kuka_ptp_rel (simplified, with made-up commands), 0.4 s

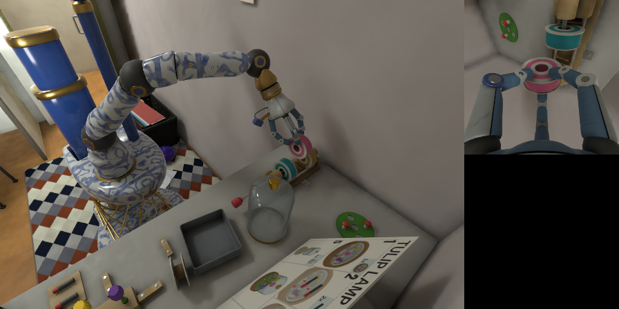R joints -24 39 34 58 -49 63 -82, 625 385 153, 59 8 -80, -66 63 -42, 33, tips 0 -24 146, 20 9 145, -23 15 146. Torso joints 288. Camera 863 -148 611, -50 53 -69, 73 68 -1

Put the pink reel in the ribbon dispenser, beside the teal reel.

PTP_REL {A1 0.08, A2 0.39, A3 -1.59, A4 5.36, A5 -1.68, A6 -5.02, A7 3.60}
GRIP(18.4)
SET_index({index_x -0.3, index_y 1.2, index_z -0.6})
SET_middle({middle_x -0.9, middle_y -1.1, middle_z -0.8})
